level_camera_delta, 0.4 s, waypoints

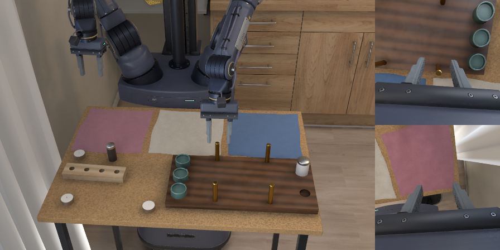R -358 811 1362, -2 99 -13, -98 0 19, 55. L 68 896 1086, -3 95 -31, -100 0 10, 48. Base. Camera 1026, -2 61 79, 100 3 0

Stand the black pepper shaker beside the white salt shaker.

R500500500 L403500516500515500499 B500500500
